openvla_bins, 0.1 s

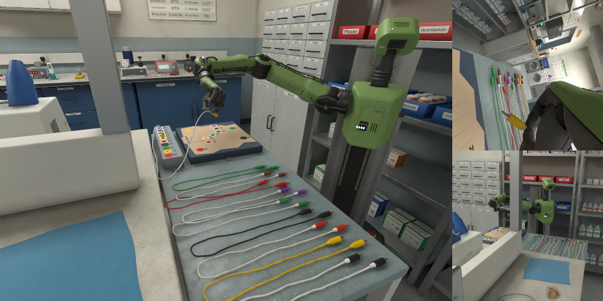R -58 -136 833, -26 95 -19, 78 9 -62, 0, tips 16 38 106, 19 52 108, 7 45 64, -10 43 56. Base. Camera 411, 1 -89 -45

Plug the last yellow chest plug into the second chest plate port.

122 128 136 119 121 134 0 128 128 128 128 128 128 128 128 128 128 128 128 128 128 128
